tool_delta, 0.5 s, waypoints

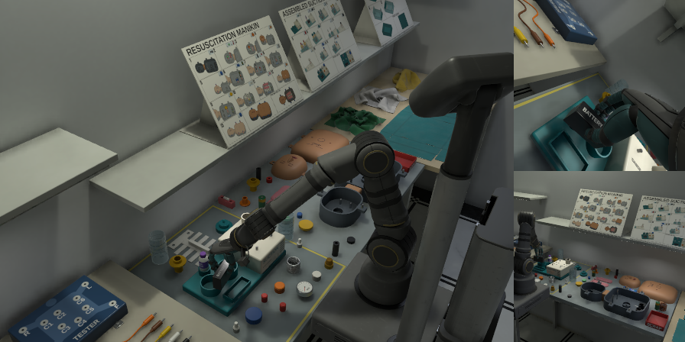R -97 904 888, -1 100 0, -91 -1 42, 21, tips 13 22 104, 20 55 106, 6 56 105. Base. Camera 1018, 0 55 84, 100 0 0

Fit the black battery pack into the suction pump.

R480468531500500522485t501514496i499492497m500494498 B500500500
